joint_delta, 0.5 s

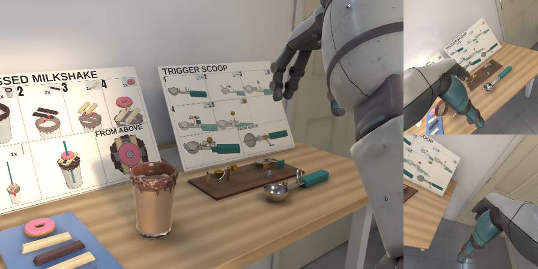R joints 151 35 -81 124 -98 97 -92, 601 0 250, 0 0 -100, 100 0 0, 110, tips 21 -14 152, 27 130 153, 6 104 151. L joints -10 78 93 127 94 -98 25, 460 513 262, 0 0 -100, -100 0 0, 119, tips 21 14 152, 30 -130 154, 6 -130 154. Torso joints 269. Camera -71 989 396, 86 -42 -29, -43 -90 2

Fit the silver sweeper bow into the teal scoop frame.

R500500500500500500500474i495500499m503450443
